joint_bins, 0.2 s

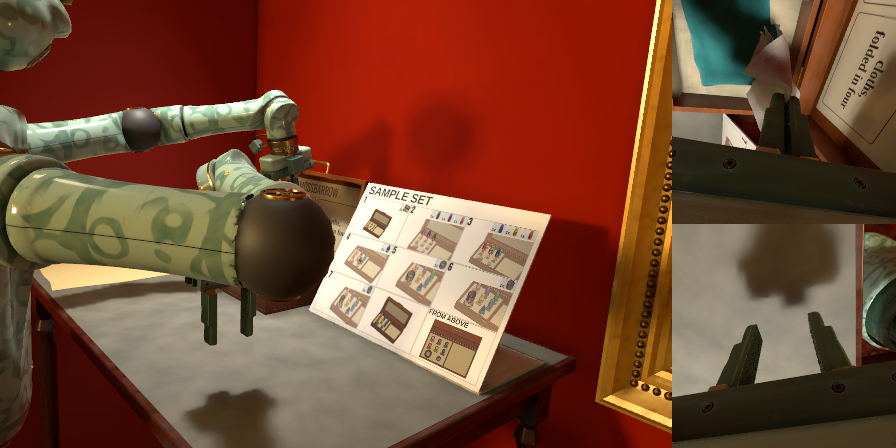R joints 100 54 -85 134 -127 114 -53, 388 -199 898, 0 0 -100, -100 -9 0, 46. L joints 113 16 -89 47 -128 107 93, 714 178 1003, 25 2 -97, 96 9 25, 2. Torso joints 224. Base. Camera 86 -869 1200, 57 80 -19, 82 -57 5

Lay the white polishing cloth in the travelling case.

128 128 128 128 128 128 128 107 127 129 129 129 128 127 129 11 128 128 128 128
